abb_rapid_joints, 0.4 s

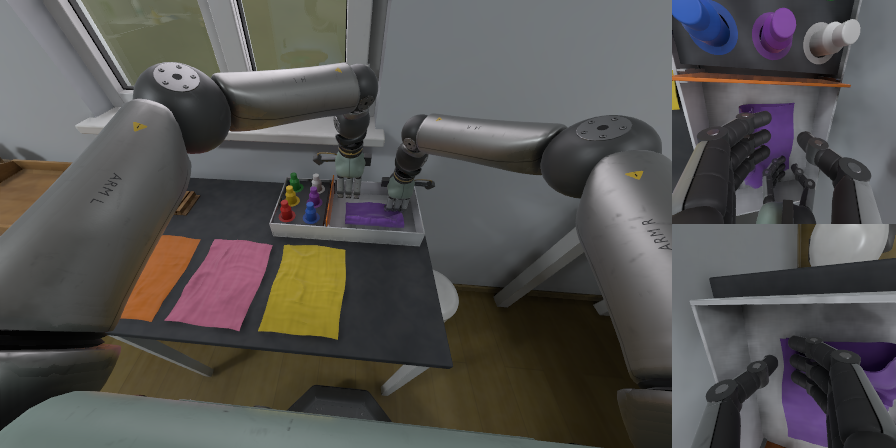R joints 101 14 -120 64 -58 8 -39, 731 -137 27, 29 0 -96, -96 -4 -29, 13, tips 0 -16 145, 23 14 146, 0 14 147, -23 14 147. L joints 107 2 -111 60 -72 13 -30, 688 13 119, 23 -1 -97, 97 -1 23, 30, tips 0 24 145, 23 -23 147, 0 -23 147, -23 -23 147. Torso joints 603. Base. Head 5 48. Camera 135 6 568, 66 6 -75, 9 -100 0
T_ROB_R: MoveAbsJ [100.6,14.0,-120.4,63.6,-58.1,7.8,-38.5], vmax, fine, tool0;
T_ROB_R: g_MoveTo 12.6;
T_ROB_R: Set_thumb [0.0,-16.1,145.1];
T_ROB_R: Set_index [23.0,14.0,146.3];
T_ROB_R: Set_middle [0.0,14.2,146.8];
T_ROB_R: Set_ring [-23.0,14.5,146.7];
T_ROB_L: MoveAbsJ [106.7,1.6,-111.1,60.3,-72.4,13.1,-30.3], vmax, fine, tool0;
T_ROB_L: g_MoveTo 29.6;
T_ROB_L: Set_thumb [0.0,24.4,145.1];
T_ROB_L: Set_index [23.0,-23.0,146.7];
T_ROB_L: Set_middle [0.0,-22.9,146.9];
T_ROB_L: Set_ring [-23.0,-23.0,147.0];
Set_torso [603.5];
Set_base [0.0,0.0,0.0];
Set_head [4.9,48.0];

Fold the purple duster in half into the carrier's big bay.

T_ROB_R: MoveAbsJ [101.8,14.4,-119.9,64.8,-59.0,7.9,-38.0], vmax, fine, tool0;
T_ROB_R: g_MoveTo 12.0;
T_ROB_R: Set_thumb [0.0,-16.0,145.1];
T_ROB_R: Set_index [23.0,14.1,146.3];
T_ROB_R: Set_middle [0.0,14.5,146.9];
T_ROB_R: Set_ring [-23.0,14.8,146.7];
T_ROB_L: MoveAbsJ [108.9,1.6,-113.3,61.9,-71.5,15.9,-28.4], vmax, fine, tool0;
T_ROB_L: g_MoveTo 29.8;
T_ROB_L: Set_thumb [0.0,24.6,145.1];
T_ROB_L: Set_index [23.0,-23.1,146.6];
T_ROB_L: Set_middle [0.0,-23.0,146.9];
T_ROB_L: Set_ring [-23.0,-23.1,146.9];
